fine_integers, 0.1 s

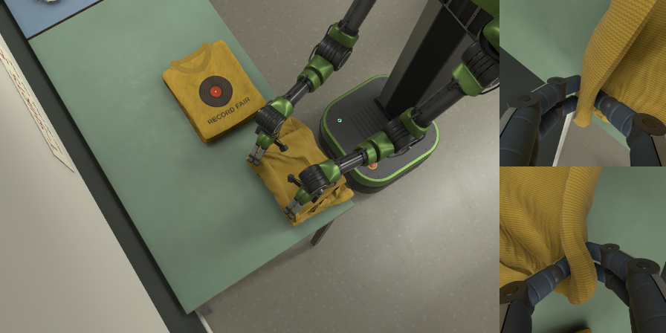R 710 -17 870, 56 23 -80, 73 31 60, 5, tips 0 -13 144, 12 8 147, -12 10 146. L 710 211 871, 59 13 -80, -78 -17 -61, 4, tips 0 13 147, 12 -7 148, -12 -9 147. Base. Camera 1030 483 2715, -15 -25 -96, -84 54 -1
70983,-1699,86963,14840,22352,7508,526,0,-1340,14427,1151,763,14701,-1152,1029,14587,70959,21053,87081,-20097,16193,-5446,386,0,1279,14683,1151,-732,14794,-1152,-901,14719,0,0,0

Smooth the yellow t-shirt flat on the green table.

73208,-1675,85923,15053,22713,6912,0,0,784,13352,1151,-1253,13742,-1151,-664,13823,73180,21079,86138,-20460,16469,-5134,0,0,-921,13683,1151,968,13994,-1152,599,14019,12,-2,0
